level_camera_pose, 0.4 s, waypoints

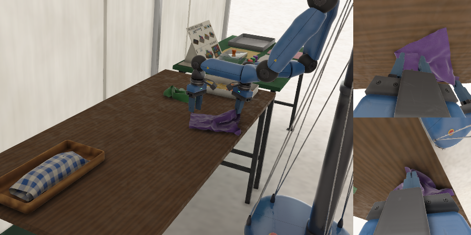R 368 785 1962, -9 100 4, 62 9 -78, 2. L 144 753 1876, 0 100 0, 68 0 74, 40. Base. Camera 1632, 3 40 92, 100 -7 0
R592696740491600504562509422002 L536688719500600500568500574040 B500500500

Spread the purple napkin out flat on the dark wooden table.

R593696741490599504563509423005 L539691729500600500550500587037
